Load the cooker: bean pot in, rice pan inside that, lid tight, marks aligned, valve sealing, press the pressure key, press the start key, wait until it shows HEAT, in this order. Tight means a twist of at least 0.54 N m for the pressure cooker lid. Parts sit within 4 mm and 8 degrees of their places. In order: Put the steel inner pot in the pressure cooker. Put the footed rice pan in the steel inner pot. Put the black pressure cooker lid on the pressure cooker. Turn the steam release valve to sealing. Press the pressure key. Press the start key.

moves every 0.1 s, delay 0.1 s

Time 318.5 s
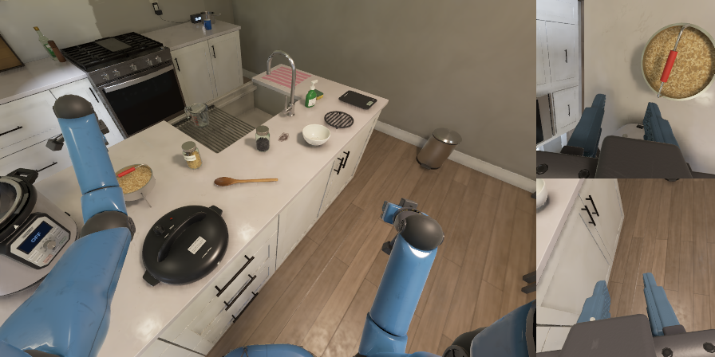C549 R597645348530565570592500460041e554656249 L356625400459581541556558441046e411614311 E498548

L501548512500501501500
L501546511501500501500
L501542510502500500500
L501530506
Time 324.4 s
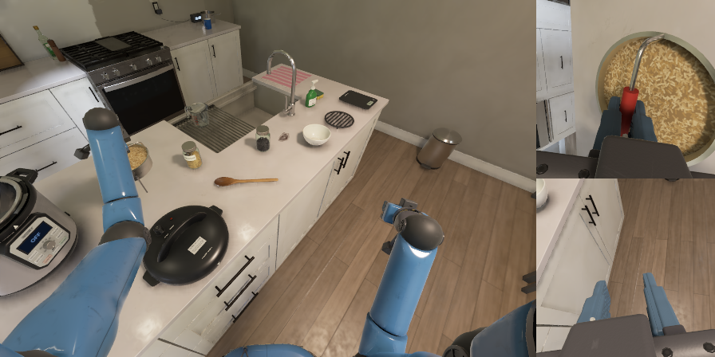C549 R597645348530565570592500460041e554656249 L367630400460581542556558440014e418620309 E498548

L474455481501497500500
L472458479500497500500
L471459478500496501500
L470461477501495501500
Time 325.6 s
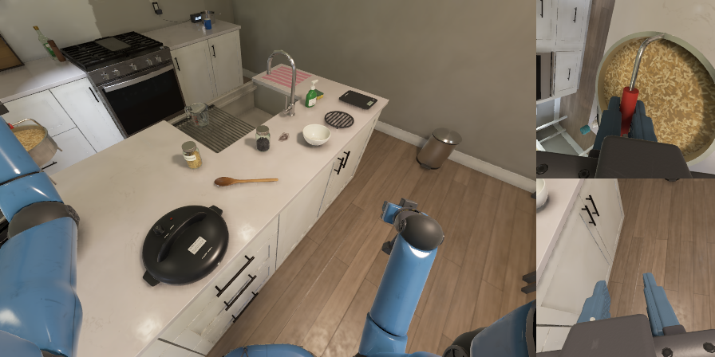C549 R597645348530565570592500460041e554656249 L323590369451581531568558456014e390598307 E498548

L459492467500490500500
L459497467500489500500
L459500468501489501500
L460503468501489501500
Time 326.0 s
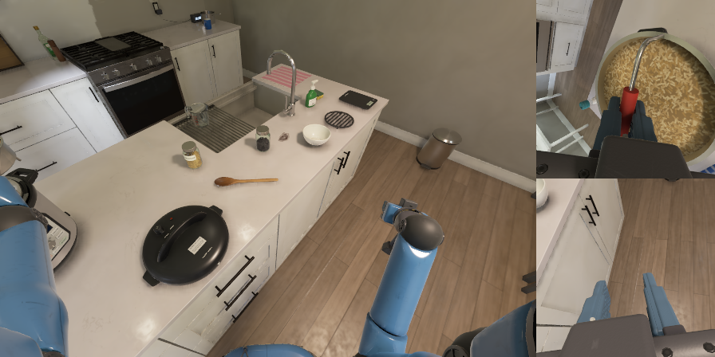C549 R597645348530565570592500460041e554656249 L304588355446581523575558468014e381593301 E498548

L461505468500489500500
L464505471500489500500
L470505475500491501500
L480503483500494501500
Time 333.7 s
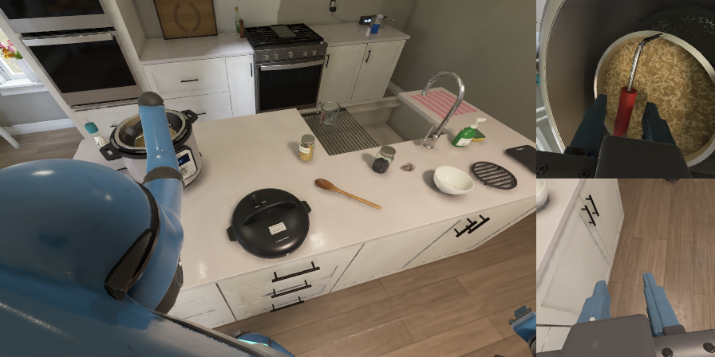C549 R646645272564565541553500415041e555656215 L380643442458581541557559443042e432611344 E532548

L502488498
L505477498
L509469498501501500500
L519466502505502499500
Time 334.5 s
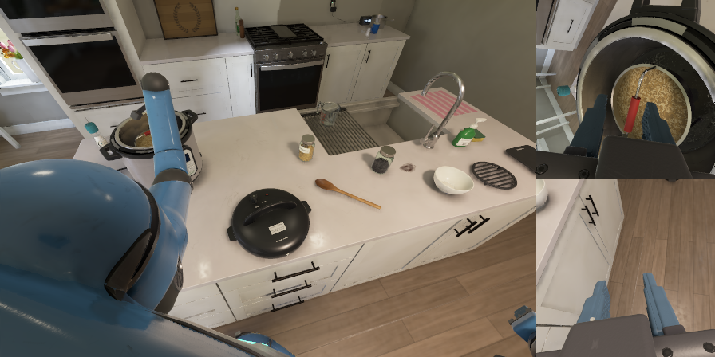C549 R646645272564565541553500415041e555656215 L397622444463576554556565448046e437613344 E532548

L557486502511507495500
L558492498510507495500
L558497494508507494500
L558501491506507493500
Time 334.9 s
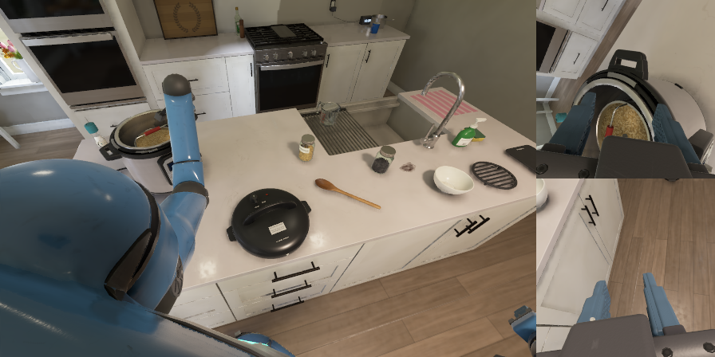C549 R646645272564565541553500415041e555656215 L422617444474568568556568453067e447622340 E532548

L558504488505508494500
L558507485505508494500
L557509483504508493500
L556510480502508492500
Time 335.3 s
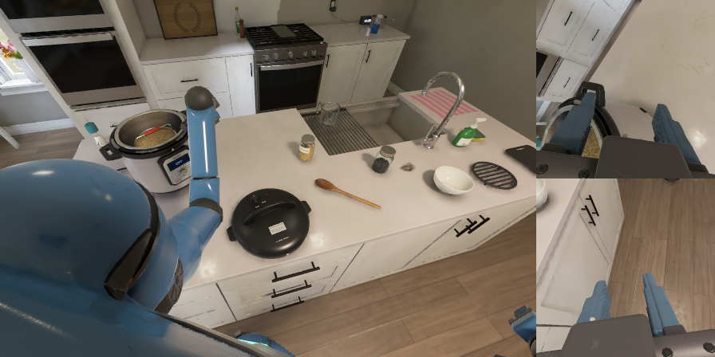C549 R646645272564565541553500415041e555656215 L448619438489564576557567452067e456631333 E532548

L554511478501508493500
L553513476501509493500
L552514474500509493500
L551514472499509492500
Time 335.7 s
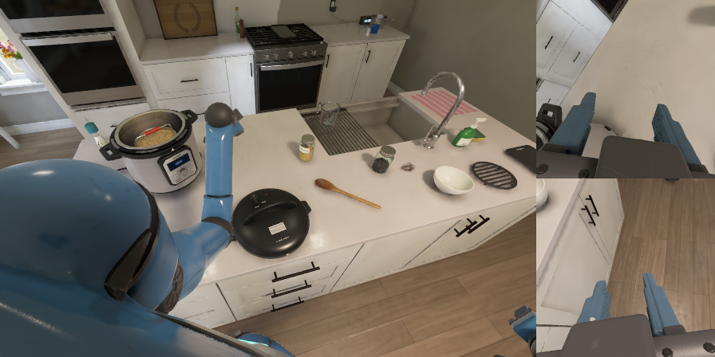C549 R646645272564565541553500415041e555656215 L472624427505563577557562446067e463639324 E532548

L551515470499509492500
L550515469499510493500
L549515467498510493500
L547515465496510493500
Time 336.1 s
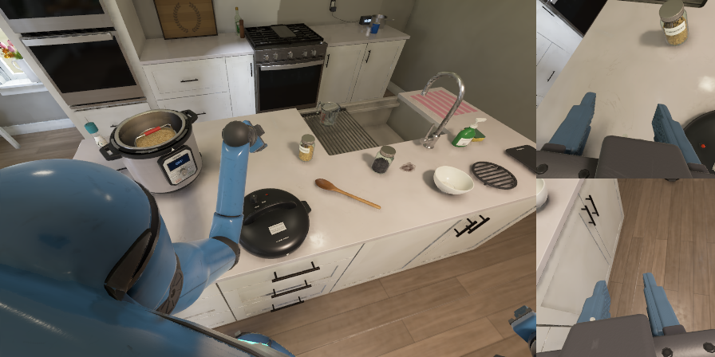C549 R646645272564565541553500415041e555656215 L494630414523563574555555437067e468645313 E532548

L546516464496511493500
L546516463496511492500
L545515461495511492500
L544514460494511493500
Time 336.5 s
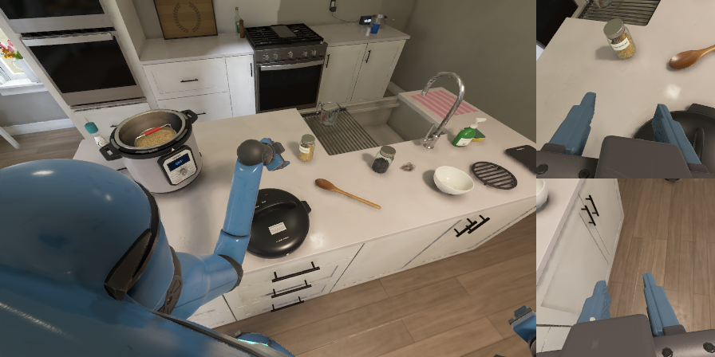C549 R646645272564565541553500415041e555656215 L514637397541563566550544426067e470650302 E532548

L543514459494512493500
L542514457493512492500
L541514456492512492500
L540514455492513493500
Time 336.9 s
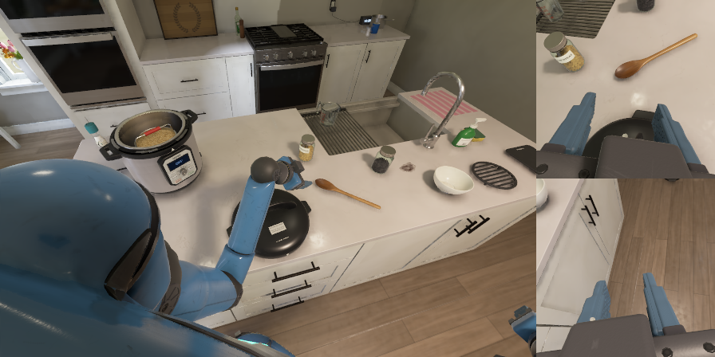C549 R646645272564565541553500415041e555656215 L533643379558564551541532414067e470653292 E532548

L539513454491513493500
L538511453490513492500
L537511452490513492500
L535510452490513493500
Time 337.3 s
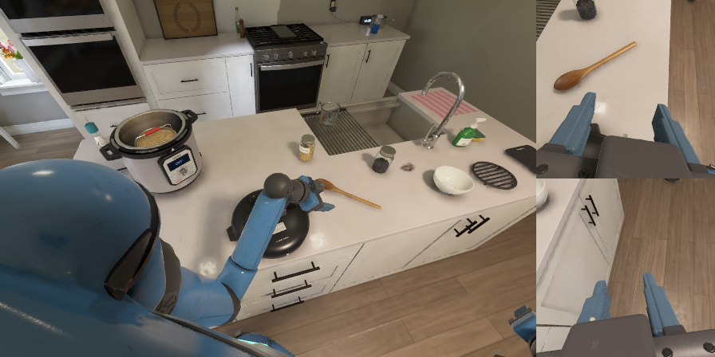C549 R646645272564565541553500415041e555656215 L549649358573562530526515405067e469655285 E532548

L532509456490512493500
L524506467492510494500
L515504479495507497500
L507502490497503499500
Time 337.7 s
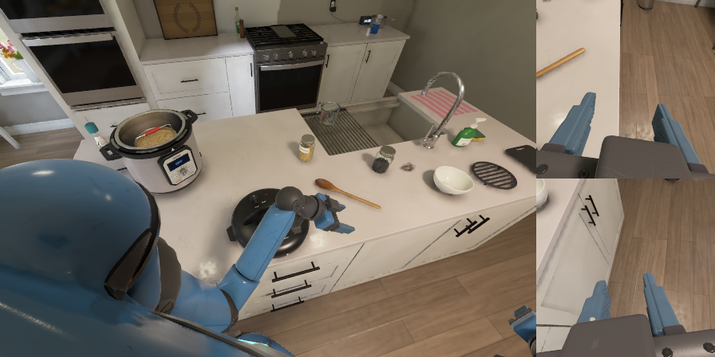C549 R646645272564565541553500415041e555656215 L561652341581558510511502401067e469655281 E532548

hold
hold
hold
hold
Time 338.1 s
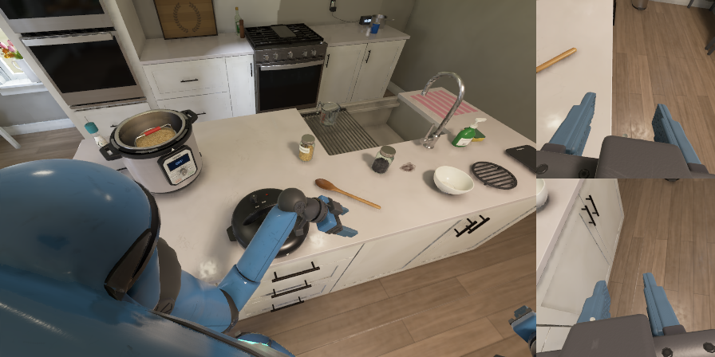C549 R646645272564565541553500415041e555656215 L562652339581558507509500400067e469655281 E532548

hold
L500500501
hold
hold
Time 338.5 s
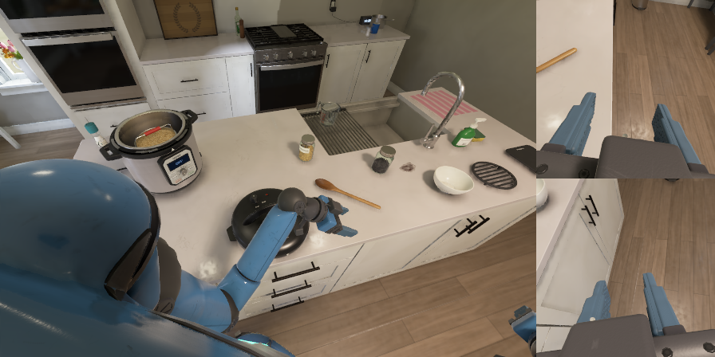C549 R646645272564565541553500415041e555656215 L562652339581558507509500400067e469655281 E532548

hold
B500503505
B498510517
B496519534
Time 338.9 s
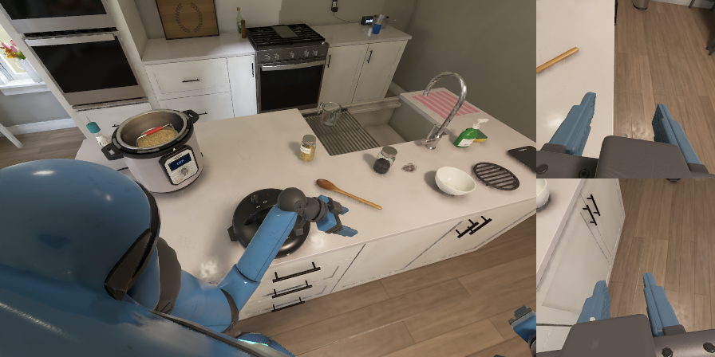C549 R646645272564565541554501416041e554657215 L562652340581558508509500400067e469655282 E532548

L495499502500500499500 B493527549
B492533558
B491535561
B492532558
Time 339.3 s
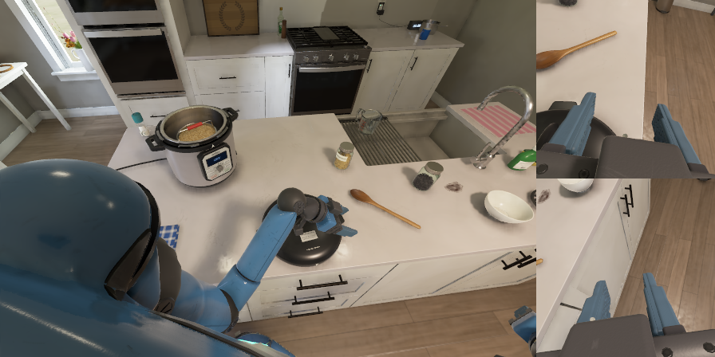C549 R646645272564565541554500416041e556656212 L562652339581558508510500400067e472655280 E532548

B494526548
B496517533
B498507515
hold
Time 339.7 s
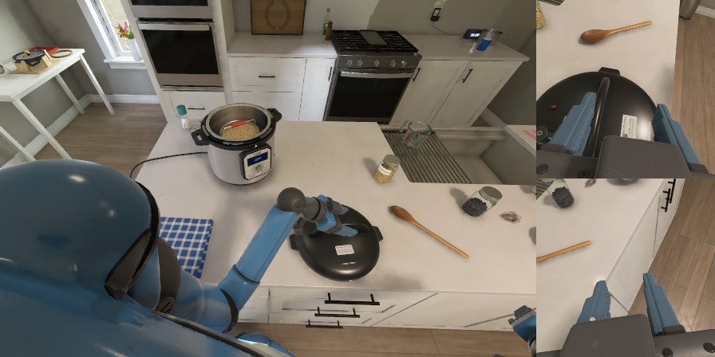C549 R647644272565564541553500415041e557656213 L563652339582557507509499400067e471655280 E532548

hold
hold
hold
hold
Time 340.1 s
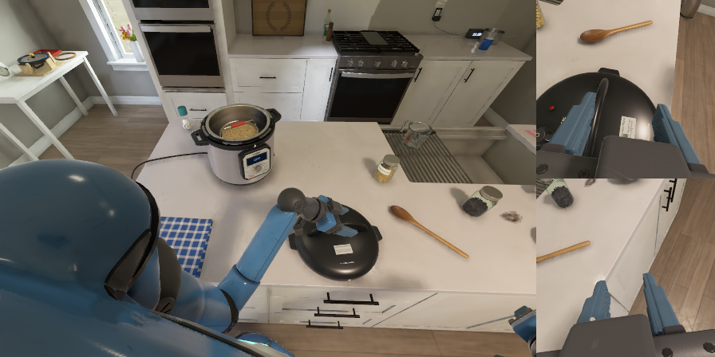C549 R646646272564565541553501415041e554656215 L562652340581558508509500400067e468655281 E532548

hold
hold
hold
hold
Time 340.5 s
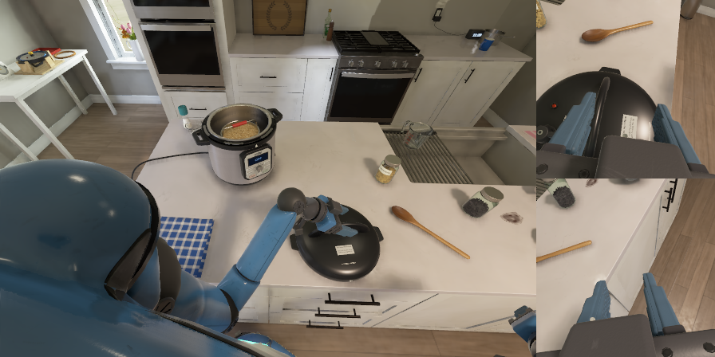C549 R646645272564565541553500415041e555656215 L562652340581558508509500400067e469655281 E532548

L502504503501500501500
L503510508501500502500
L505518514501500504500
L508524518502500505500
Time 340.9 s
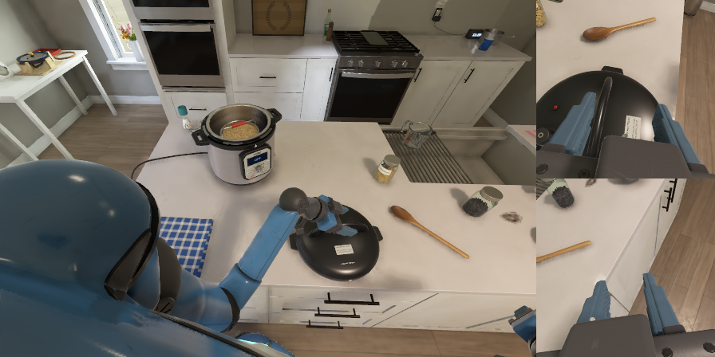C549 R646645272564565541553500415041e555656215 L563655342580559508509501400067e470655282 E532548

L511526518500499505500
L511525517498499504500
L508517512
L504510507498499500500
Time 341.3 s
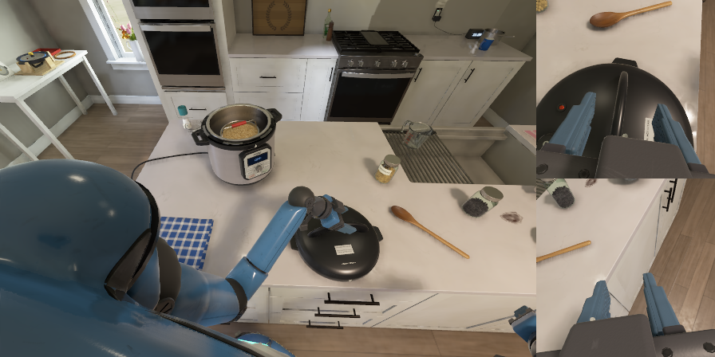C549 R646645272564565541553500415041e555656215 L568666349576564508510501400067e473654287 E532548

L501504502
L500501500500500500500
hold
hold
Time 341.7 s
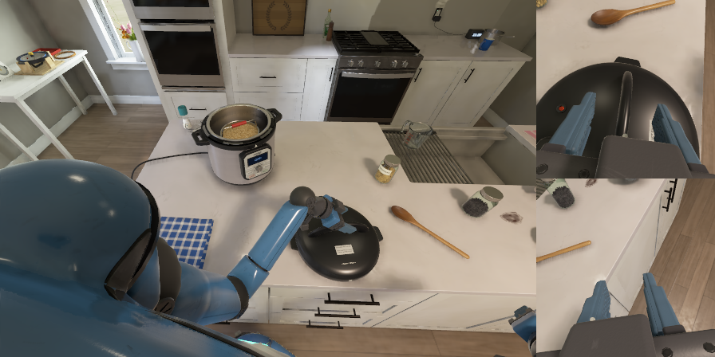C549 R646645272564565541553500415041e555656215 L569668351576564508510500401067e475654288 E532548

L500503500
L500507500
L499512499
L499516498
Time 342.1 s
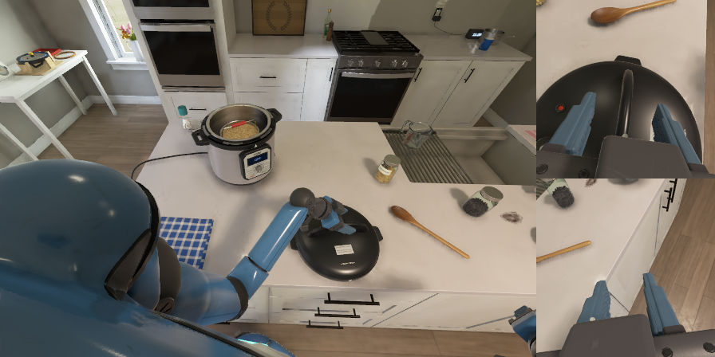C549 R646645272564565541553500415041e555656215 L569670351576564508510500401067e474654287 E532548

L499517499
L499516500
L500512500
L500508500
